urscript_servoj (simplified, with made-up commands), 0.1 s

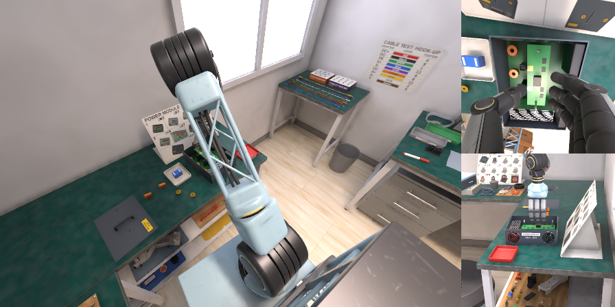R joints -5 40 -23 100 22 46 48, 724 -136 129, -1 2 -100, 22 -97 -2, 43, tips 0 -35 176, 30 32 178, 0 32 178, -30 32 178. Torso joints 480. Camera 7 159 862, 57 -38 -73, -55 -84 0
servoj([-0.0828, 0.6965, -0.4008, 1.7443, 0.3872, 0.7946, 0.8331])
rq_move(183)
set_thumb([0.000, -0.035, 0.176])
set_index([0.030, 0.032, 0.178])
set_middle([0.000, 0.032, 0.178])
set_ring([-0.030, 0.032, 0.178])
set_torso([0.480])

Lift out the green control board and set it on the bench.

servoj([-0.0752, 0.7134, -0.3910, 1.7525, 0.3962, 0.7695, 0.8235])
rq_move(182)
set_thumb([0.000, -0.034, 0.176])
set_index([0.030, 0.033, 0.178])
set_middle([0.000, 0.033, 0.178])
set_ring([-0.030, 0.033, 0.178])
